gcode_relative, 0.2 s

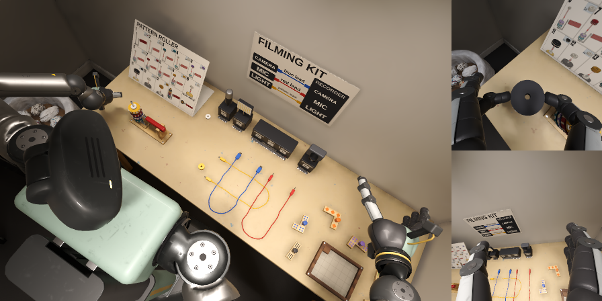R 399 -535 601, 92 9 -39, 2 -98 -20, 126, tips 0 -75 145, 23 74 147, 0 74 147, -23 74 147. L 428 515 164, 47 43 -77, 61 -79 -8, 49, tips 0 36 134, 23 -79 145, 0 -31 131, -23 -84 143. Base. Camera 64 -264 1217, 36 17 -92, 52 -86 4

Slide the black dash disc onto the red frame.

T1 G91 G1 X0.0 Y-0.2 Z-0.1
T2 G91 G1 X8.2 Y-35.6 Z28.8 A0.0 B-0.1 C-5.8 S33.7
T2 M100 (index) 0.0 1.0 0.2
